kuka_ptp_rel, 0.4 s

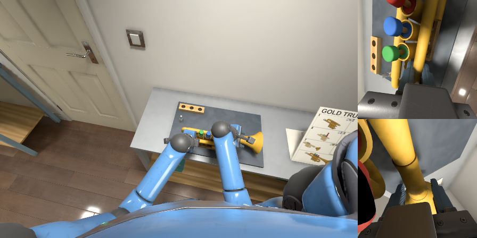R joints 2 -9 114 -40 -96 -71, 391 -369 97, 7 -65 -76, 86 -34 37, 54. L joints -46 4 102 -4 -73 -68, 434 -137 88, 42 -35 -84, -79 32 -53, 18. Torso joints 719. Base. Camera 98 -12 831, 53 -9 -84, -16 -99 0

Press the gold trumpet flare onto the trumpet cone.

R: PTP_REL {A1 -3.51, A2 1.17, A3 6.92, A4 0.65, A5 -6.82, A6 7.30}
L: PTP_REL {A1 -0.01, A2 0.04, A3 -0.06, A4 -0.01, A5 0.00, A6 0.01}
L: GRIP(10.7)
